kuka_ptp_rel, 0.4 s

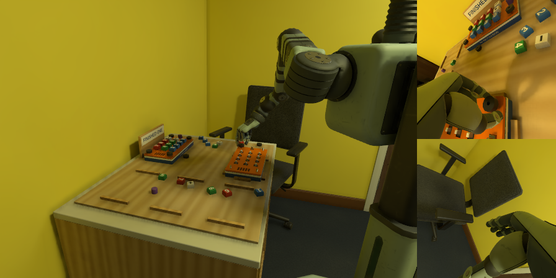R joints 143 53 50 130 66 11 -13, 459 -248 246, 0 0 -100, 100 -10 0, 81, tips 13 -10 103, 18 89 104, 3 90 105, -11 90 102. L joints 115 -18 10 88 44 -34 97, 494 206 59, 5 1 -100, 14 -99 -1, 14, tips 14 -25 104, 12 -66 106, 6 -37 53, -8 -36 47. Torso joints 709. Base. Camera -449 585 433, 92 -21 -33, -23 -97 0

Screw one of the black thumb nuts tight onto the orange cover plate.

R: PTP_REL {A1 0.09, A2 -0.33, A3 0.14, A4 0.18, A5 0.15, A6 -0.08, A7 0.47}
L: PTP_REL {A1 -1.15, A2 6.69, A3 2.37, A4 -1.06, A5 5.42, A6 3.49, A7 -6.86}
L: GRIP(15.5)
L: SET_thumb({thumb_x -0.1, thumb_y 3.6, thumb_z 0.0})
L: SET_index({index_x 0.1, index_y -2.6, index_z -0.1})
L: SET_middle({middle_x 0.0, middle_y 0.5, middle_z 1.0})
L: SET_ring({ring_x 0.0, ring_y 0.5, ring_z 1.0})
SET_base({forward -0.1, left -0.2, turn_left -0.07})
